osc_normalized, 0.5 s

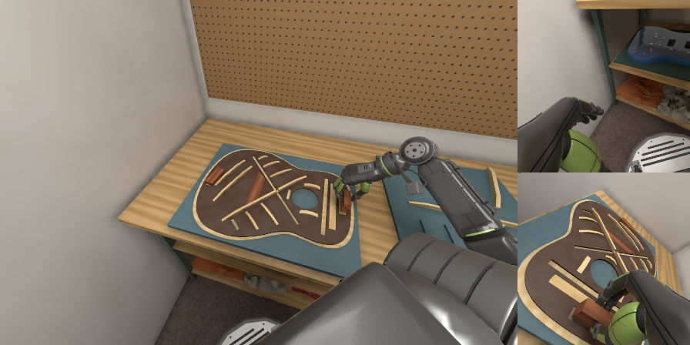R 284 -463 940, 0 0 -100, 70 71 0, 18, tips 15 29 124, 24 62 125, 6 62 126, -10 42 58, -22 41 52. L 146 220 773, -8 -38 -92, -98 -13 14, 96, tips 15 12 123, 21 -106 124, 4 -106 125, -13 -107 122, -28 -104 102. Base. Head -29 46. Camera 90 -40 1432, 61 -33 -72, -48 -88 0

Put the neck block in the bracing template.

[-0.002, 0.002, -0.072, -0.003, -0.006, -0.014, 0.93, 0.000, 0.000, 0.000, 0.000, 0.000, 0.000, 0.000, 0.000, 0.000, 0.000, 0.000, 0.000, 0.000, 0.000, 0.000, 0.000, 0.000, 0.000, 0.000, 0.000, 0.000, -1.00, 0.000, 0.000, 0.000, 0.000, 0.000, 0.000, 0.000, 0.000, 0.000, 0.000, 0.000, 0.000, 0.000, 0.000, 0.000, 0.000, 0.000, 0.000, 0.000, 0.000]
